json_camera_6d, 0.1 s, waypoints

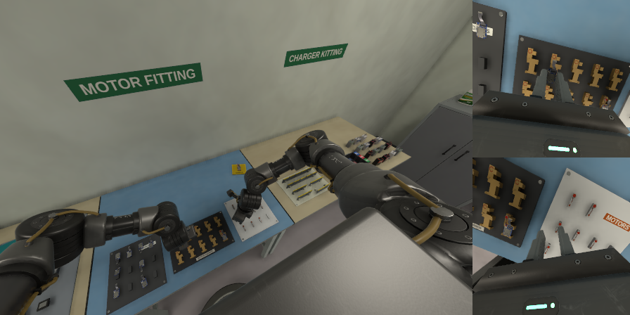R 9 286 768, -21 61 77, 44 -64 63, 26. L -230 356 702, -14 47 87, 90 -31 31, 18. Base. Camera 797, 0 -70 -71
{"right": {"position": [0.009, 0.286, 0.768], "rotation": [-0.872, -0.472, 0.130, 0.441, -0.640, 0.630], "gripper": 0.026}, "left": {"position": [-0.230, 0.356, 0.702], "rotation": [-0.421, -0.823, 0.380, 0.896, -0.313, 0.315], "gripper": 0.018}, "base": [0.000, 0.000, 0.000]}

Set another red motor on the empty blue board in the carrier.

{"right": {"position": [0.097, 0.241, 0.819], "rotation": [-0.859, -0.490, 0.148, 0.466, -0.630, 0.622], "gripper": 0.026}, "left": {"position": [-0.122, 0.316, 0.746], "rotation": [-0.417, -0.827, 0.377, 0.898, -0.313, 0.309], "gripper": 0.016}, "base": [0.000, 0.000, 0.000]}
